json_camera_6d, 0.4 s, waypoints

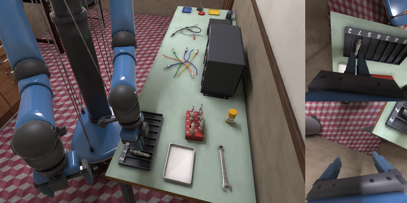R -227 231 537, 1 70 71, 95 -24 22, 94. L -48 152 670, 14 71 69, 22 -70 68, 10. Camera 662, -1 -70 -72
{"right": {"position": [-0.227, 0.231, 0.537], "rotation": [-0.326, -0.673, 0.664, 0.945, -0.238, 0.223], "gripper": 0.094}, "left": {"position": [-0.048, 0.152, 0.670], "rotation": [-0.965, -0.060, 0.255, 0.223, -0.699, 0.679], "gripper": 0.010}}

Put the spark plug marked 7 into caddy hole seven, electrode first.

{"right": {"position": [-0.227, 0.231, 0.537], "rotation": [-0.326, -0.673, 0.664, 0.945, -0.238, 0.223], "gripper": 0.094}, "left": {"position": [-0.083, 0.175, 0.713], "rotation": [-0.961, -0.065, 0.270, 0.238, -0.693, 0.680], "gripper": 0.000}}
